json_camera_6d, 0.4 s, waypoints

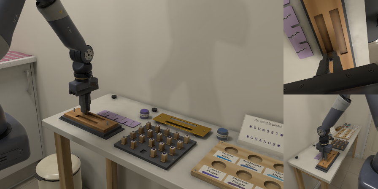R -225 56 1095, -1 94 35, -61 28 -74, 13. Camera 493, 1 -93 -36
{"arm": {"position": [-0.225, 0.056, 1.095], "rotation": [0.792, 0.222, -0.569, -0.610, 0.276, -0.742], "gripper": 0.013}}

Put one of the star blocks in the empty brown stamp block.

{"arm": {"position": [-0.225, 0.057, 1.095], "rotation": [0.792, 0.223, -0.568, -0.610, 0.277, -0.742], "gripper": 0.026}}
